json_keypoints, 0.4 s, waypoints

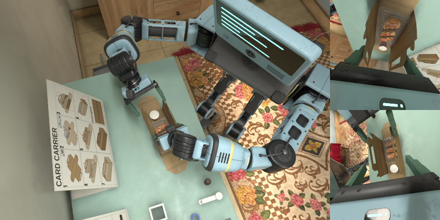R 518 -220 194, 1 59 -80, 87 -41 -29, 110. L 543 -115 131, -24 -52 -82, 91 -42 0, 100. Base. Camera 787 69 1016, -32 -26 -91, -63 78 0
{"right": {"points": [516.2, -291.7, 290.0, 461.2, -193.9, 212.4, 573.8, -246.9, 174.7]}, "left": {"points": [571.3, -52.9, 230.0, 597.4, -140.4, 131.7, 488.5, -89.9, 131.1]}, "base": [0.0, 0.0, 0.000]}

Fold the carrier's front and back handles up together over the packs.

{"right": {"points": [467.3, -317.2, 291.8, 418.3, -243.1, 188.2, 533.4, -301.6, 173.5]}, "left": {"points": [573.6, -55.2, 228.5, 588.7, -138.8, 130.1, 499.2, -94.9, 129.6]}, "base": [0.0, 0.1, 0.000]}
